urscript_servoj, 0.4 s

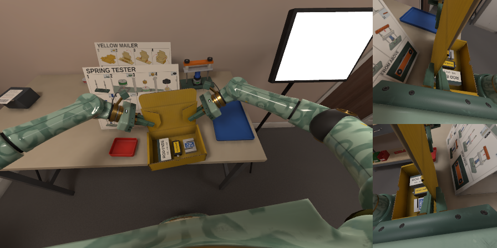R joints 63 39 -71 82 135 -66 -54, 505 -87 136, -5 81 -58, 100 5 -1, 7. L joints 66 42 -78 87 134 -57 -53, 497 83 138, 0 -81 -58, -100 -1 2, 6. Torso joints 358. Base. Head -9 53. Camera 133 -11 586, 60 -9 -80, -15 -99 0
servoj([1.0930, 0.6879, -1.2420, 1.4319, 2.3607, -1.1576, -0.9412]) # right
rq_move(238) # right
servoj([1.1547, 0.7406, -1.3671, 1.5248, 2.3468, -0.9893, -0.9299]) # left
rq_move(240) # left
set_torso([0.358])
set_base([0.000, 0.000, 0.0000])
set_head([-0.1497, 0.9210])

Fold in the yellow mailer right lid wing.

servoj([1.0927, 0.6914, -1.2428, 1.4435, 2.3429, -1.1339, -0.9333]) # right
rq_move(244) # right
servoj([1.1718, 0.8680, -1.3811, 1.6513, 2.3366, -0.9545, -0.9252]) # left
rq_move(160) # left
